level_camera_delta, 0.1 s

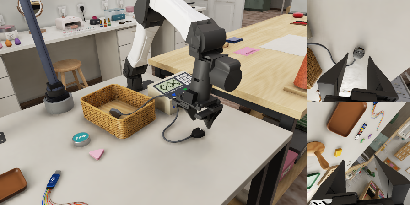R -449 322 352, 60 61 -51, 79 -56 26, 75. L 126 403 591, -15 99 -7, 68 6 -73, 52. Camera 448, -2 49 87, 100 4 0

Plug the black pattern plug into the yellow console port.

L500499499497518499499
